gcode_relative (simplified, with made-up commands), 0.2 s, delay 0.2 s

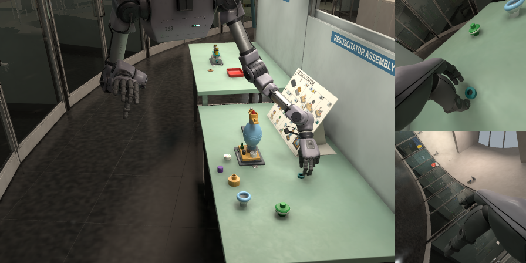R 450 -343 472, 69 -31 -65, 71 12 69, 96, tips 15 -12 123, 26 105 124, 5 106 125, -16 106 122, -40 102 103. L 472 397 44, 0 0 -100, -94 34 0, 47, tips 15 -16 124, 23 -78 126, 5 -78 125, -11 -40 66, -27 -38 59. Base. Camera 1504 -555 916, -82 35 -45, 40 91 -2

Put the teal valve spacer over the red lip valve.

T2 G91 G1 X-1.0 Y-1.3 Z-3.5 A0.0 B0.0 C0.0 S45.2
T2 M100 (thumb) 0.0 -1.9 0.0
T2 M100 (index) 0.0 2.0 0.0
T2 M100 (middle) 0.0 1.5 0.0
